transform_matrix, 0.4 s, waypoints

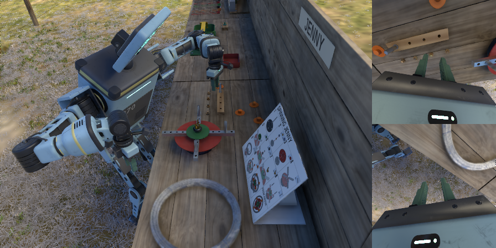R 402 -327 1047, 0 0 -100, 97 -25 0, 34. L 357 387 1002, 1 -1 -100, 7 -100 1, 30. Base. Camera 1047 -766 1811, -49 61 -62, 82 57 -8
right matrix: 0.253 0.967 0.003 0.402 0.967 -0.253 -0.004 -0.327 -0.003 0.004 -1.000 1.047; gripper: 0.034
left matrix: 0.997 0.071 0.007 0.357 0.071 -0.997 -0.009 0.387 0.006 0.010 -1.000 1.002; gripper: 0.030
base: 0.000 0.000 0.000

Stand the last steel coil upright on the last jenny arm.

right matrix: 0.253 0.967 0.003 0.401 0.967 -0.253 -0.005 -0.327 -0.004 0.004 -1.000 1.046
left matrix: 1.000 0.014 0.004 0.308 0.014 -1.000 -0.004 0.533 0.004 0.004 -1.000 0.967
